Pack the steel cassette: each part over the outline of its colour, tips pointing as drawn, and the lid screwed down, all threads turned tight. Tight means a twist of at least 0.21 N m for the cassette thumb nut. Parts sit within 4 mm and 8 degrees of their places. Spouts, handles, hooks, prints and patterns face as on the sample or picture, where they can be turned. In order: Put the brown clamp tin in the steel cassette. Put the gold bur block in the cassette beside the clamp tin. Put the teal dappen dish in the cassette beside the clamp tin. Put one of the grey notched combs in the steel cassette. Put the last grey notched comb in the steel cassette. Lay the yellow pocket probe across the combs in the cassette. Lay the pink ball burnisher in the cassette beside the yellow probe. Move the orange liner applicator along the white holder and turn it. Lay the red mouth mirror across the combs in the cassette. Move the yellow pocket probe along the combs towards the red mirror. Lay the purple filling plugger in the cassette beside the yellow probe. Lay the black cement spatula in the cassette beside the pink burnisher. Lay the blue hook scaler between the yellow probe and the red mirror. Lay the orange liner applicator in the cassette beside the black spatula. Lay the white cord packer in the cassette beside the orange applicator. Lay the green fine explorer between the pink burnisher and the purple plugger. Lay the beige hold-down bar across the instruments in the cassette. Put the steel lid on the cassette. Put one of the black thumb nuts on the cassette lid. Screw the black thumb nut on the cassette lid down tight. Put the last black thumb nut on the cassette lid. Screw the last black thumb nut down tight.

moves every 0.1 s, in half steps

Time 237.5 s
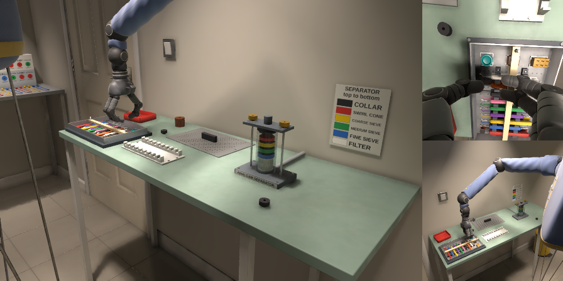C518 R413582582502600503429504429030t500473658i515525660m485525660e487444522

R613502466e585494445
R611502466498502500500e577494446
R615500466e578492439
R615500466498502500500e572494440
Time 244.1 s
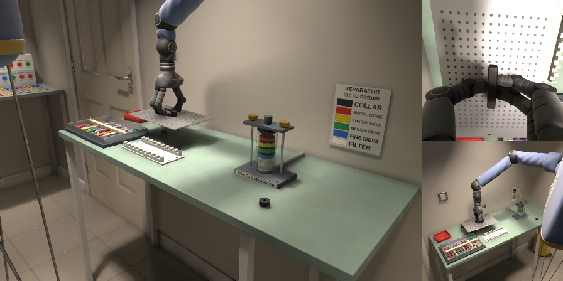C518 R455573571500600500427500432010t500482658i515515660m485515660e516434499

R394496523500498500500e438518559
R396492525e436510557
R396496523500498502500i500489494e430512560
R396498523
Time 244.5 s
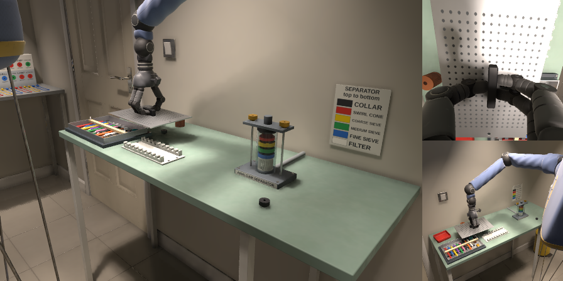C518 R433573577500600499428500431010t500482658i515515660m485515660e503437511

R396496525500498500500
R396504523500498500500
R394510523e417522551
R398516523e418524545
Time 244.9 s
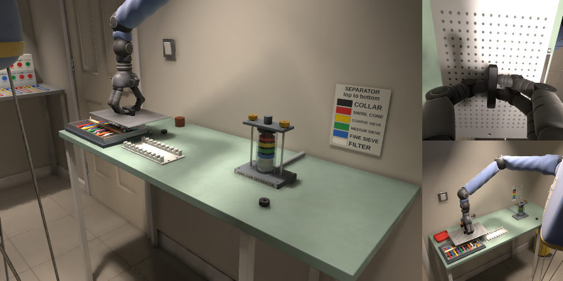C518 R411575582500600499429499430010t500482658i515515660m485515660e486440522

R400516523502498500500e418528541
R408518520e419528537
R423516516e431522530
R447508512
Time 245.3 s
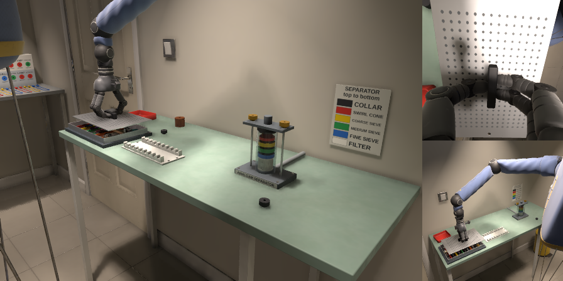C518 R391580587500600499429500430010t500482658i515514660m485515660e469445530

R470502505
R488498501
hold
hold
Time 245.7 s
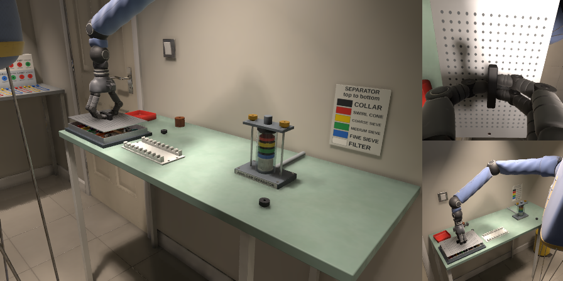C518 R388581588500600500429500430010t500482658i515515660m485515660e466446531

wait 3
R498496496
R498496496
hold
hold
R496504498498498500500
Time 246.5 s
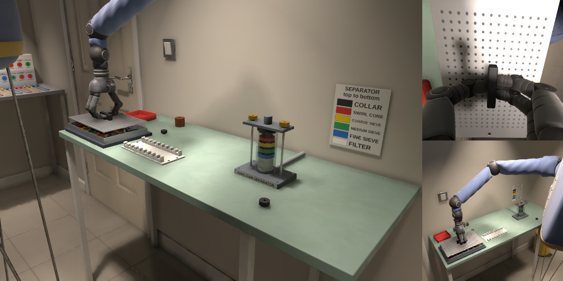C518 R388581588500600500429500429010t500482658i515514660m485515660e466446531

R496510496496498502500
R496512496
R498510496498500500500
R498510496
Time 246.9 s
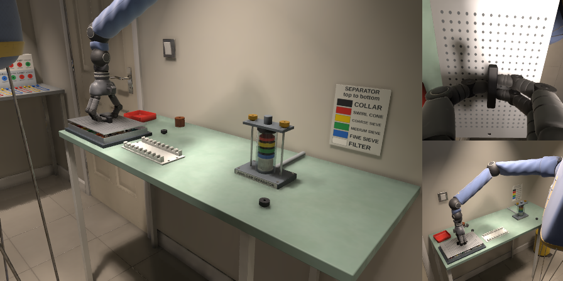C518 R387584588499600497430497429010t500482658i515514660m485515660e465449531

R498510498
R498510498
R498508498
R498502498
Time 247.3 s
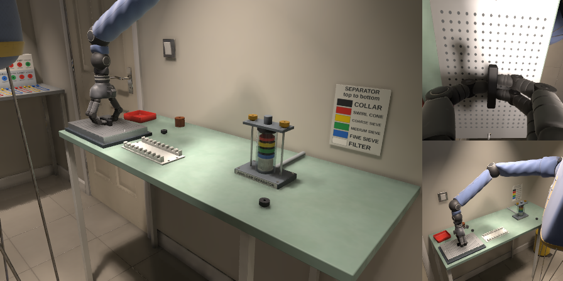C518 R387587588499600497430497429010t500482658i515515660m485515660e464451531

Rt500511495
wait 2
R498502498t500506497i500494497m500495497
Rt500500499i500499500m500499500
Rt500498500i500501500m500501500
Rt500498500i500503500m500503500
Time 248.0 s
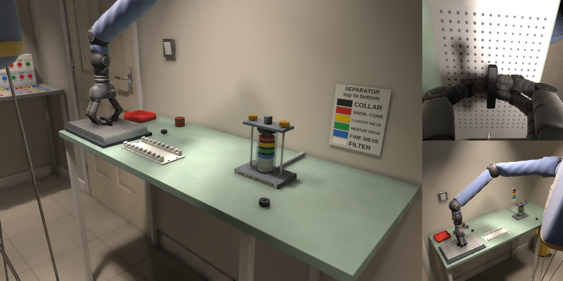C518 R387587588499600497430497429014t500480658i515516660m485516660e464451531

Rt500497500i500504500m500504500
Rt500495501i500507500m500506500
Rt500494501
hold
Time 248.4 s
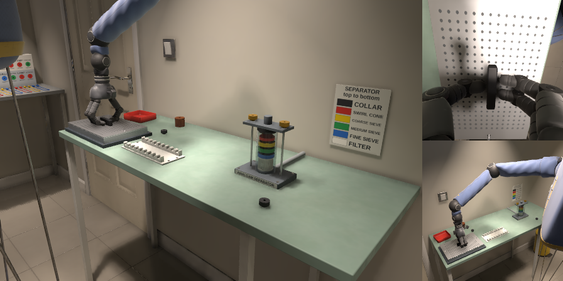C518 R387588588499600497430497429024t500475658i515522660m485522660e464451531

Rt500496501i500501500
Rt500498501
R498490498
R498480498
R500464498t500502500
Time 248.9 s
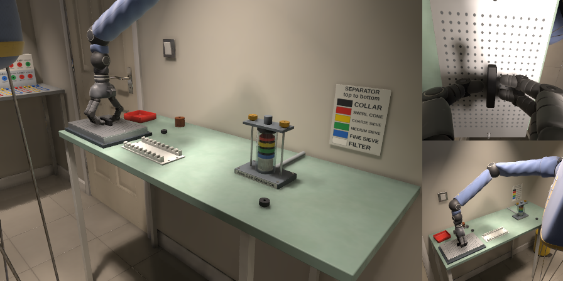C518 R387586587499600497430497429028t500473659i515523660m485522660e465450531

R500450498t500503500
R514442499500488500500t500494500i500509500m500509500
R538446498500472500500e528452495
R566450497500454500500
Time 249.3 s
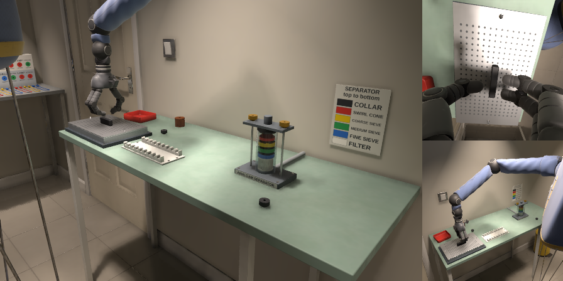C518 R391575587499600498437498422037t500469659i515529660m485528660e470442531

R592458496500436500500
R608468497502424500500
R614482498502418500500e559450472
R616496496500416500500e553458472
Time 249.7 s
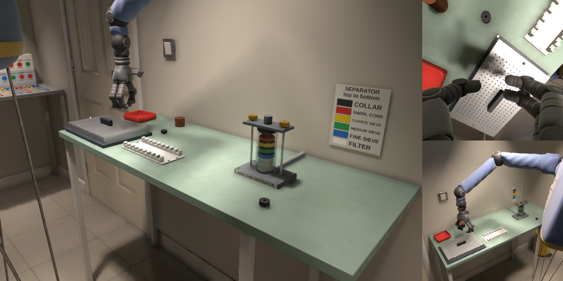C518 R414569587500600499486499401042t500467659i515532660m485531660e483429525

R616506496500416500500e553468470
R612524496502422502500e543482471
R602550497502428502500e534504478
R584564497502438500500
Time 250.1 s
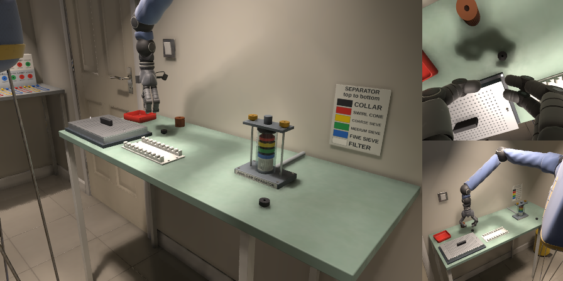C518 R438575587500600499543499410042t500467659i515532660m485531660e493425518

R566564497502452500500e528562481
R546558493500466500500e531580475
R532538497502478500500e522562482
R516518498502488500500
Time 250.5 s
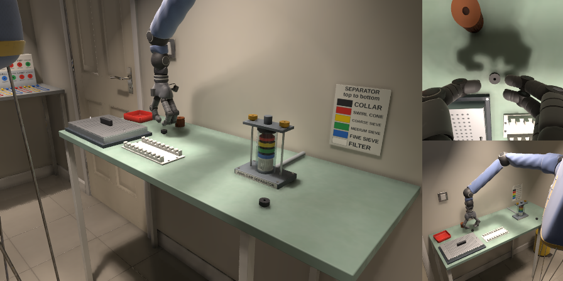C518 R450587587500600499566500425042t500467659i515532660m485531660e499436514

hold
hold
hold
hold
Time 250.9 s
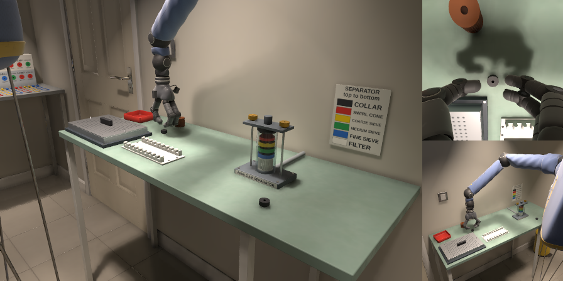C518 R450588586500600500568500426042t500467659i515532660m485531660e500437514

R496514496
R493528493
R493530493502500500500
R495524494
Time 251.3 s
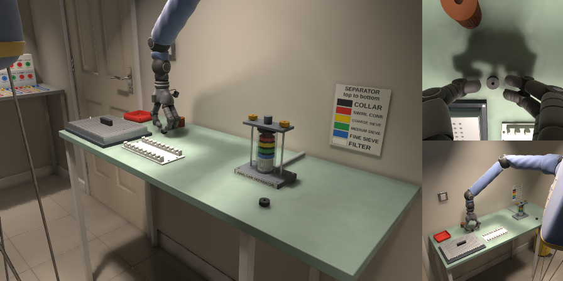C518 R449593586500600500567500426042t500467659i515532660m485531660e499440514

R497522494
R496516498
R496508500
hold
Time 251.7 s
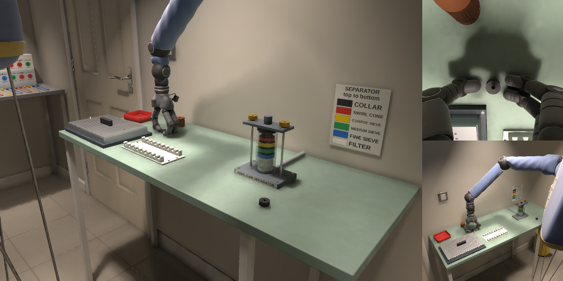C518 R449597586500600500567500426042t500467659i515532660m485531660e498443514

hold
Rt500507500i500495501m500495501
hold
Rm500495500
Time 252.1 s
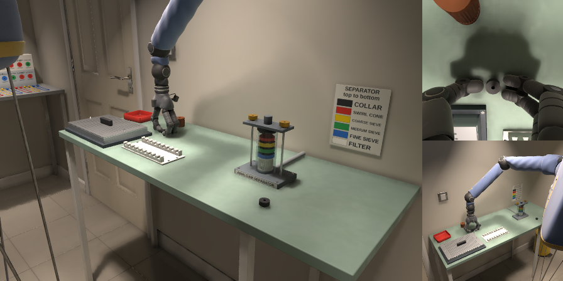C518 R449597586500600500567500426034t500472659i515528660m485528660e498443514

Ri500495500m500495500
Rt500501500i500495500m500495500
Rt500502500i500495500m500495500
Rt500503500i500495500m500495500
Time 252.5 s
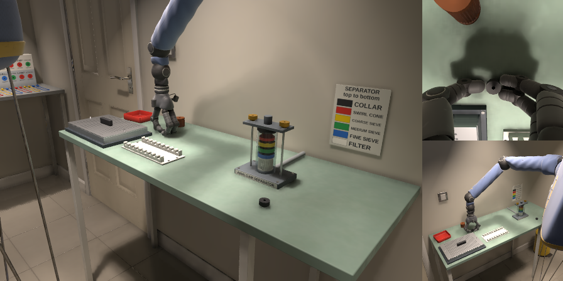C518 R449597586500600501567501426025t500475659i515522660m485522660e498443514

Rt500503500i500495500m500495500
R500498496t500503500i500495500m500495500
Rt500504500i500496500m500495500
Rt500499500i500501500m500495500
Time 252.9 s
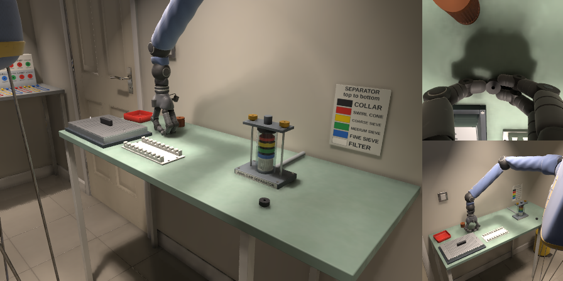C518 R449597585500600501567501426017t500478659i515518660m485517660e498443514

Rt500501499i500499499m500499499
Rt500504497i500496498m500497498
Rt500509496i500493497m500496497
Rt500506497i500496498m500497498
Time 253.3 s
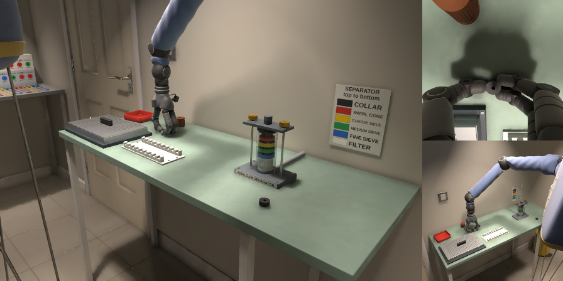C518 R449598585500600500567500426015t500479658i515517659m485516659e498443514

Rt500506498i500495498m500495498
hold
hold
R498486498t500506497i500494498
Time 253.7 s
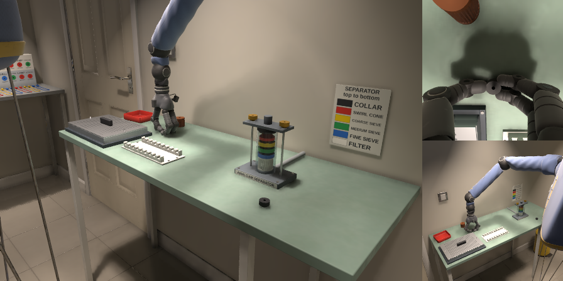C518 R449597585500600500567500426015t500479658i515517659m485516659e498443514

R496474498
R491466495500494500500t500507497m500494498
R487462489500486500500i500494498
R476454482500472498500
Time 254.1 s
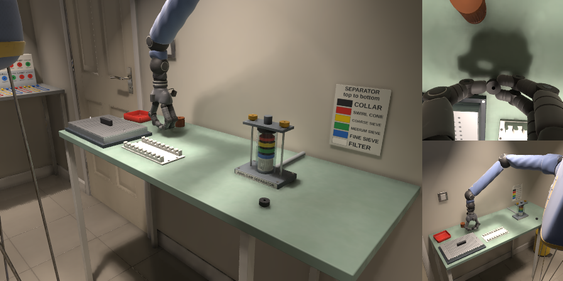C518 R448592584500600501571501430015t500479658i515517660m485516660e499439514

R463448474500456498500i500493497
R446446464500438500500t500508497m500493497e498470504
R437454454498426500500e506492495
R430472449498418500500e502510498
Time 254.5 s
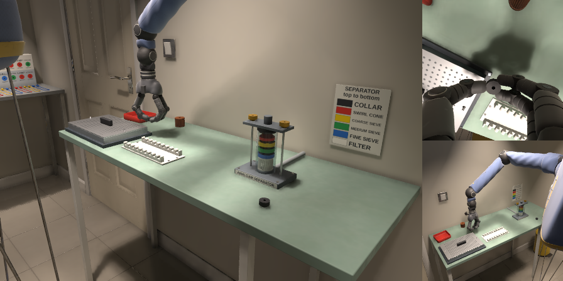C518 R438581577500600501594500466015t500479658i515517660m485515660e500432514

R428488447500414500500i500492497e485504512
R426496448500414500500e467488526
R429496453498418500500
R437498456498428500500
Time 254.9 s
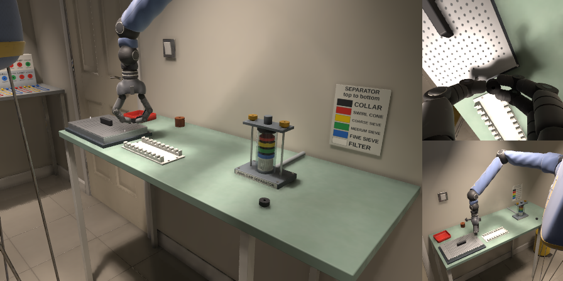C518 R421580566500600501594499535014t500479658i515516660m485515660e495429518

R450498463500440500500
R465498474500458500500
R476498482498474502500
R489498491498488502500
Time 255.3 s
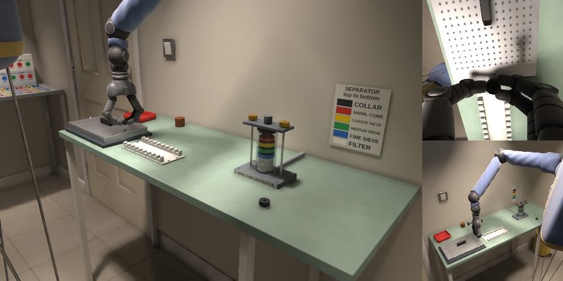C518 R414581561500600500580500560014t500479658i515516660m485515660e490427521

R496498496500496500500
R498496498
hold
hold
hold
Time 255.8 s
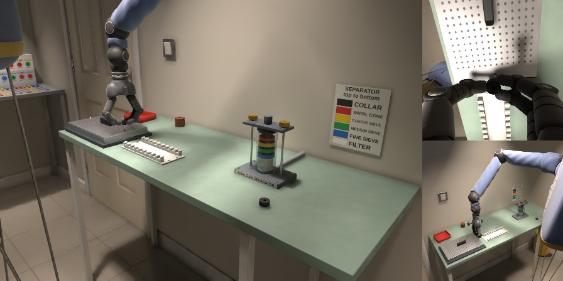C518 R414580561500600500580500560014t500479658i515516660m485515660e490427521

R498504502500490500500
R497510506500478500500
R495514507500474500500
R495514507500478500500
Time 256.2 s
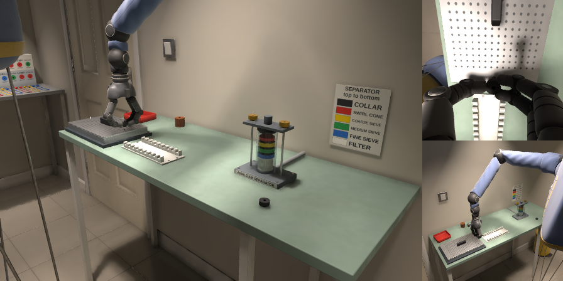C518 R414583562500600500570500571014t500479658i515516660m485515660e488428522

R496512504500486500500
R498510500500494500500
R498510498
R498510496
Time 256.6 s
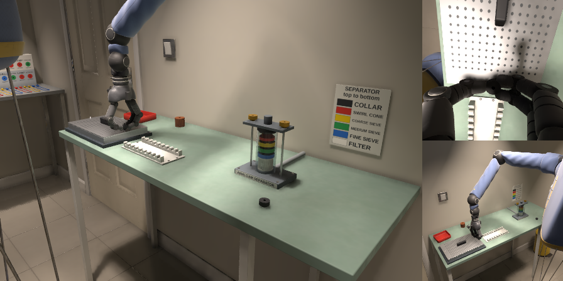C518 R414586563500600500567500574014t500479658i515516660m485515660e487429523

hold
hold
hold
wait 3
R498496500t500512494i500490494m500492496
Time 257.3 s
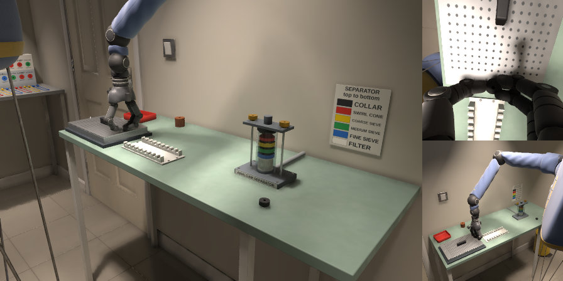C518 R414587563500600500567500574014t500479659i515516660m485515660e486430523

R498498500500504500500i500489494m500491495
R498498500500524500500t500514493i500488494m500490495
R498496500500550500500
R498496500500576500500e513528491
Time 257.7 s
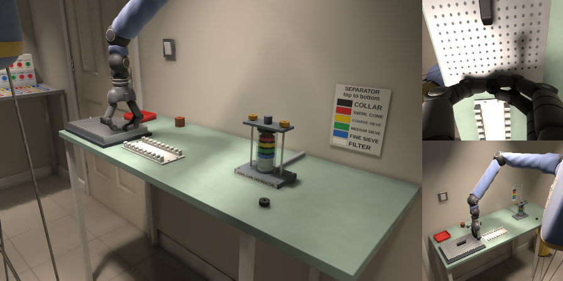C518 R414587563500600500584500555013t500479659i515515660m485514659e488432522

R498498498500594500500
R496496498500600500500
R498496498500602500500
R498496498500602498500
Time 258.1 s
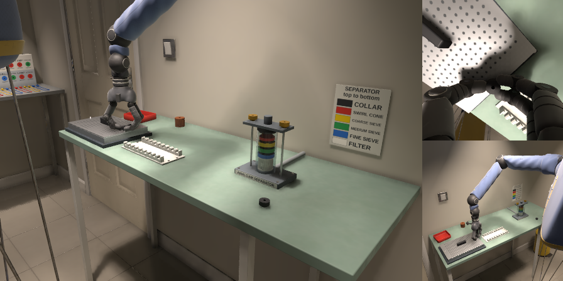C518 R413587563499600500599501484013t500479659i515516660m485514659e492440519

R498496498498602498500e511536489
R498496498500602500500
R498496498500602500500
R498496496500602500500e511532487
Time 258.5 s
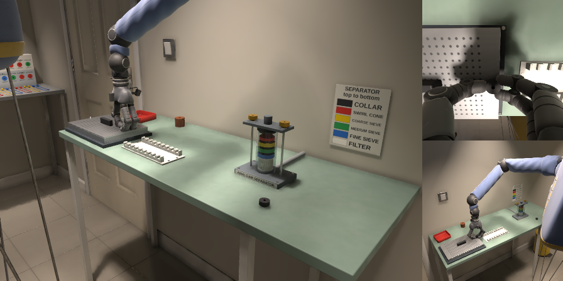C518 R413587563499600500560500420013t500479659i515516660m485514660e495447515

R498498496500602498500
R498498496500600498500
R498496496498600500500
R498496498500602500500e510530485
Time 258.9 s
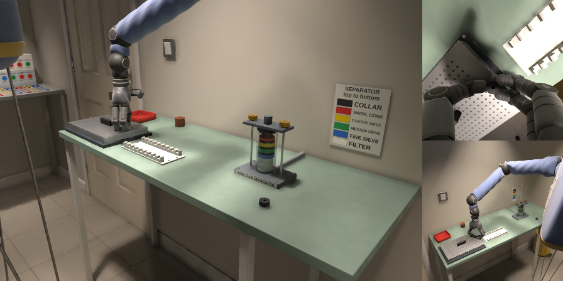C518 R414587563499600500489500401013t500479659i515516660m485514660e498454512

R498496496500600498500
R498496496500598498500
R498496496500598500500
R498496498500598500500e503526490
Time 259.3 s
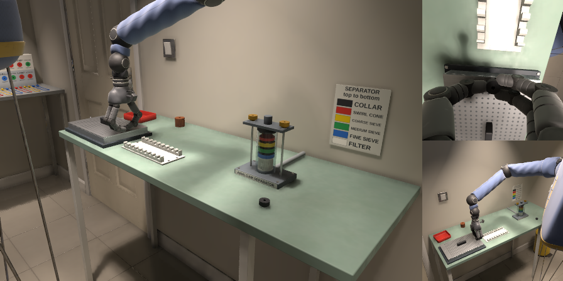C518 R414587563499600500425500434013t500479659i515516660m485514660e499461510

R496496498498596500500
R496496498500596500500
R496496498500598498500
R496496498500598498500e499524492
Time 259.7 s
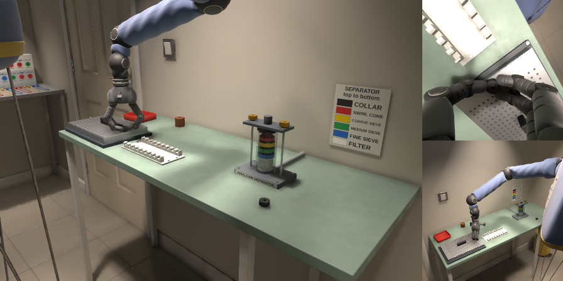C518 R414587563500600500400500500013t500479659i515516660m485514660e499466507

R496496498500596500500
R496496498500596500500
R496496498500598500500e499522492
R496496498500598500500
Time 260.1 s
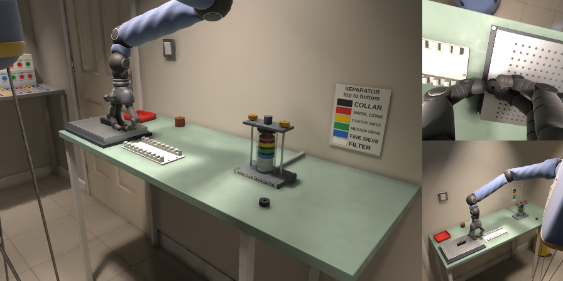C518 R414587563499600500425500566013t500479659i515516660m485514660e500471505

R494496501500598500500
R494496501498594498500e496516496
R494496501498582498500e495484511
R496496500500564500500t500511495i500491496m500493497e498454520
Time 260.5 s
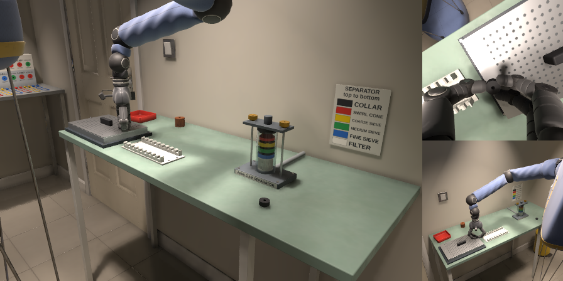C518 R414587563500600500480500598013t500479659i515515660m485514660e500473505

R496494500500538500500t500504498i500497498m500497499e498454520
Rt500499500i500501500m500501500e498468514
Rt500498500i500502500m500502500
Rt500497500i500503500m500503500
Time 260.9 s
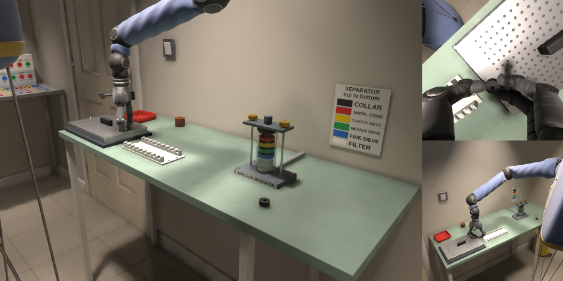C518 R414587563499600500492500600018t500476660i515517660m485516660e499465508

Rt500497500i500504500m500504500
Rt500491500i500510500m500513500
Rt500493500m500510500
Rt500498499
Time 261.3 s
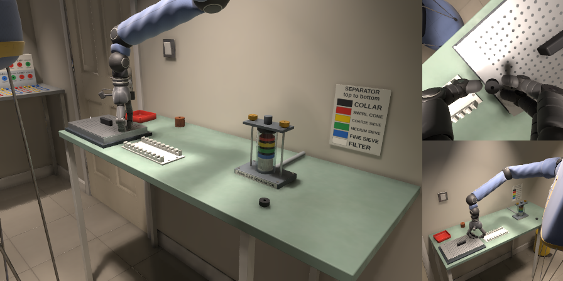C518 R413587563499600500491500600035t500469659i515526660m485527660e499465508

hold
hold
Rt500501500
R498498498502496500500e500494502
R498498498502474500500e497478510
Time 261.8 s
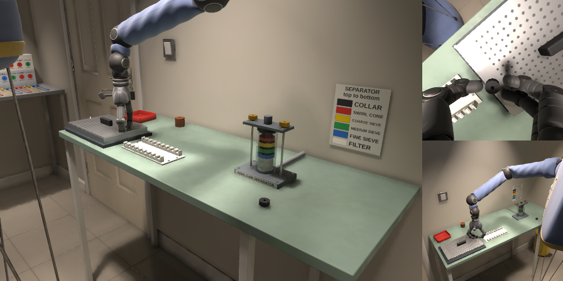C518 R414587563500600500488500599035t500471659i515528660m485527660e499465508

R498496498500450500500
R498494498500426500500
R498496498500410500500e495476511
R498496498500402500500
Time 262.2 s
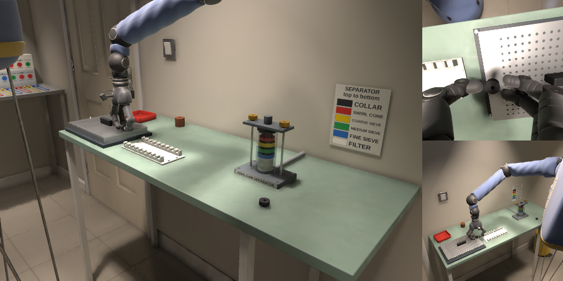C518 R413587563500600500435500576034t500471659i515528660m485527660e498459510

R498498498500400500500e493470513
R498498498502404502500
R498496498500408502500
R498496498500412500500e495490507
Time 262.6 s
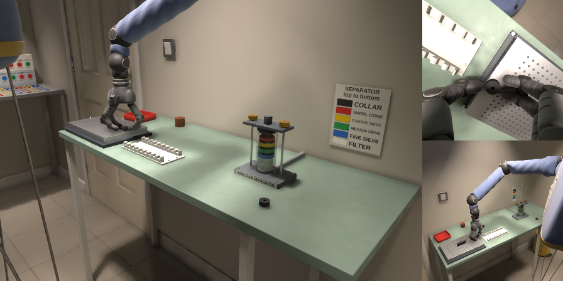C518 R413587563499600500401499516034t500471659i515528660m485527660e497453513

R498496500502408500500
R498498498502402500500
R498496498500400500500e491468513
R498496498500400500500
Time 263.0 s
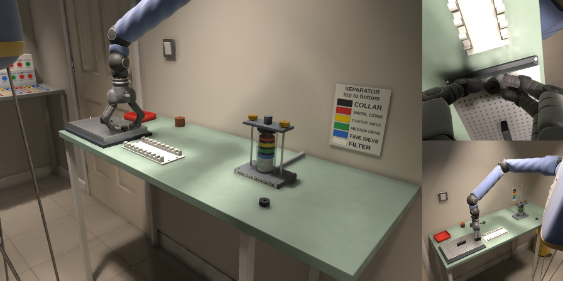C518 R413587563500600500416500446034t500471659i515528660m485528660e496449515

R498498498500398500500
R498498498500398500500e487470513
R498496498500398502500
R498496498502400502500e485466514
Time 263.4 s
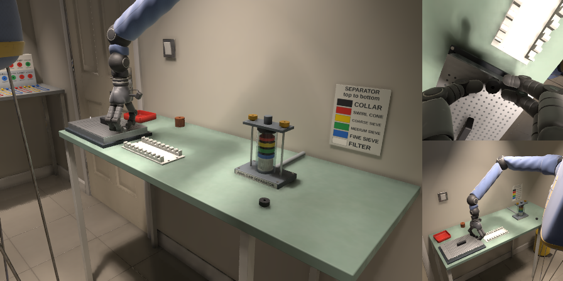C518 R413587563499600500476499403034t500471659i515528660m485527660e493442518

R498498498502400500500
R498496498500398500500
R498496496500398500500e478468516
R498496498502400502500
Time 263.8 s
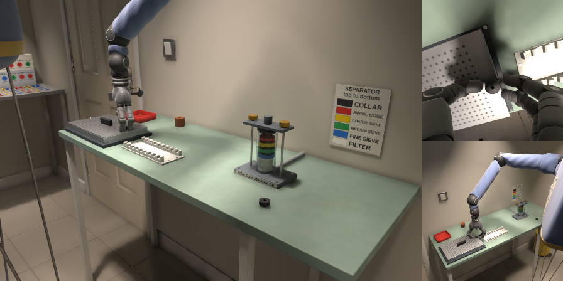C518 R413587563500600500549500413034t500471659i515528660m485528660e489434521

R498496498500400502500
R498498498500398500500e470464519
R498496500502398500500
R498496498500398500500
